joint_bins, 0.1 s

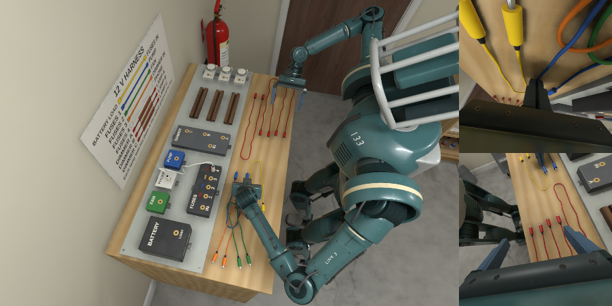R joints 23 100 -40 127 126 -53 108, 305 -274 150, 4 62 -79, 100 -9 -2, 110. L joints 33 43 -53 108 75 -63 141, 408 80 20, 6 -61 -79, 100 10 0, 3. Torso joints 453. Base. Camera 386 553 1019, 10 -52 -85, -98 -21 1

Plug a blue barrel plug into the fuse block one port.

128 128 128 128 128 128 128 255 128 128 128 128 128 128 128 0 128 128 128 128
